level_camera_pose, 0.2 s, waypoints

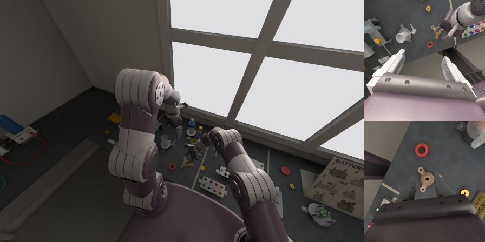R 36 829 382, -49 86 -13, -22 1 97, 48. L -45 573 437, 0 100 -1, 53 0 -85, 94. Base. Camera 913, 0 75 66, 100 0 0
R509707345451586487478501597048 L489643359500600499553500415094 B500500500

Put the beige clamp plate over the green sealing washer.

R509711346451586488478501598048
